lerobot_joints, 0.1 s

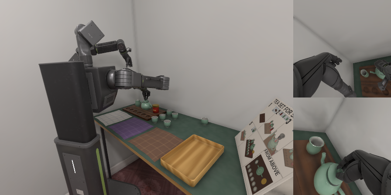R joints 75 36 -86 92 43 -71 70, 613 -139 118, 0 0 -100, 99 -11 0, 7, tips 13 28 105, 20 47 106, 5 49 105, -9 36 47, -18 35 43. L joints 126 12 -99 77 91 -81 65, 568 -17 439, 0 0 -100, -100 0 0, 81, tips 13 10 103, 18 -89 104, 3 -90 105, -11 -90 102, -24 -88 86. Torso joints 690. Base. Camera -581 -550 483, 91 31 -27, 30 -95 -6
{"right_j1.pos": 75.0, "right_j2.pos": 35.8, "right_j3.pos": -85.8, "right_j4.pos": 92.4, "right_j5.pos": 42.8, "right_j6.pos": -70.7, "right_j7.pos": 70.4, "right_grip.pos": 9, "right_thumb_x.pos": 12.6, "right_thumb_y.pos": 28.1, "right_thumb_z.pos": 104.6, "right_index_x.pos": 20.2, "right_index_y.pos": 47.0, "right_index_z.pos": 105.6, "right_middle_x.pos": 5.2, "right_middle_y.pos": 48.9, "right_middle_z.pos": 104.7, "right_ring_x.pos": -8.7, "right_ring_y.pos": 35.6, "right_ring_z.pos": 47.1, "right_little_x.pos": -18.0, "right_little_y.pos": 34.7, "right_little_z.pos": 42.9, "left_j1.pos": 125.8, "left_j2.pos": 11.7, "left_j3.pos": -98.9, "left_j4.pos": 76.6, "left_j5.pos": 90.9, "left_j6.pos": -80.9, "left_j7.pos": 64.9, "left_grip.pos": 100, "left_thumb_x.pos": 12.7, "left_thumb_y.pos": 10.3, "left_thumb_z.pos": 103.3, "left_index_x.pos": 17.7, "left_index_y.pos": -89.1, "left_index_z.pos": 104.2, "left_middle_x.pos": 3.4, "left_middle_y.pos": -89.5, "left_middle_z.pos": 105.2, "left_ring_x.pos": -10.5, "left_ring_y.pos": -90.1, "left_ring_z.pos": 102.1, "left_little_x.pos": -23.7, "left_little_y.pos": -87.9, "left_little_z.pos": 85.7, "t1.pos": 689.7, "forward.pos": 0.0, "left.pos": 0.0, "turn_left.pos": 0.0}

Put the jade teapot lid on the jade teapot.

{"right_j1.pos": 74.7, "right_j2.pos": 35.8, "right_j3.pos": -85.9, "right_j4.pos": 92.4, "right_j5.pos": 42.4, "right_j6.pos": -70.5, "right_j7.pos": 70.7, "right_grip.pos": 0, "right_thumb_x.pos": 14.5, "right_thumb_y.pos": 41.1, "right_thumb_z.pos": 100.5, "right_index_x.pos": 18.3, "right_index_y.pos": 39.0, "right_index_z.pos": 102.6, "right_middle_x.pos": 5.0, "right_middle_y.pos": 43.2, "right_middle_z.pos": 102.0, "right_ring_x.pos": -8.9, "right_ring_y.pos": 35.8, "right_ring_z.pos": 46.9, "right_little_x.pos": -17.4, "right_little_y.pos": 34.0, "right_little_z.pos": 43.4, "left_j1.pos": 125.8, "left_j2.pos": 11.7, "left_j3.pos": -98.9, "left_j4.pos": 76.6, "left_j5.pos": 90.9, "left_j6.pos": -80.9, "left_j7.pos": 64.9, "left_grip.pos": 100, "left_thumb_x.pos": 12.7, "left_thumb_y.pos": 10.3, "left_thumb_z.pos": 103.3, "left_index_x.pos": 17.7, "left_index_y.pos": -89.1, "left_index_z.pos": 104.2, "left_middle_x.pos": 3.4, "left_middle_y.pos": -89.5, "left_middle_z.pos": 105.2, "left_ring_x.pos": -10.5, "left_ring_y.pos": -90.1, "left_ring_z.pos": 102.1, "left_little_x.pos": -23.7, "left_little_y.pos": -87.9, "left_little_z.pos": 85.7, "t1.pos": 689.8, "forward.pos": 0.2, "left.pos": 0.0, "turn_left.pos": 0.0}
